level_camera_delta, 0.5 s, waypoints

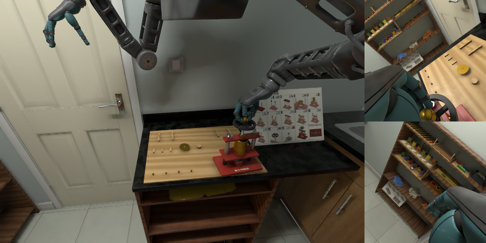R -426 64 694, 0 100 0, -94 0 -34, 96, tips 15 -12 123, 21 106 124, 4 106 125, -13 107 122. L 248 342 588, 1 100 -1, 100 -1 9, 18, tips 16 -31 124, 23 -62 125, 6 -65 124, -10 -40 60. Base. Camera 1465, -1 51 86, 100 2 0

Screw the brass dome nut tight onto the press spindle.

R500500500 L499500500501625500485t500485495i499506498m500505498r500499496 B500500500
